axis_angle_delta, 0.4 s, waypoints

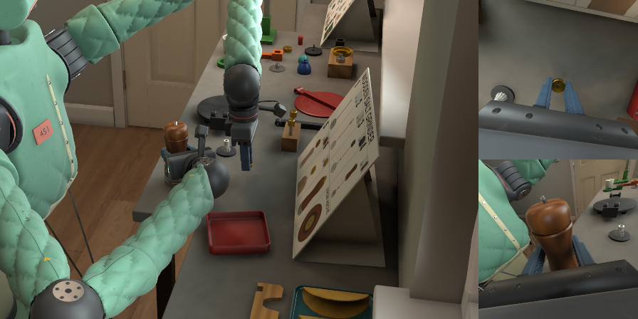R 459 16 84, -57 80 -20, 81 58 0, 48. L 620 68 46, 8 0 -100, 3 -100 0, 22. Camera 902 -1561 1020, -16 85 -50, 98 19 2

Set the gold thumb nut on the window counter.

right position: 0.0 0.0 0.0; rotation: 0.85 0.50 0.18 0.1; gripper: 3.8
left position: 0.3 0.1 -3.0; rotation: 0.06 -0.83 -0.56 2.8; gripper: 1.4
